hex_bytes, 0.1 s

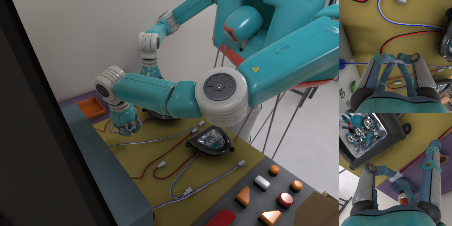R -65 470 725, 2 100 -2, -67 2 75, 10, tips 0 -12 111, 84 0 118, 0 11 109, -80 0 120. L -124 475 488, 9 98 18, 3 -19 98, 11, tips 0 14 123, 9 0 121, 0 -10 121, -16 0 124. Base. Camera 1403, 2 63 78, 100 -3 0

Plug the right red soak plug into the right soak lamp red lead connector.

87C7BB75E85B8207C8FFF8008008008008008008007F280782B8008197CA82D7A8724793735FFF800800800800800800800800800800800800800800800
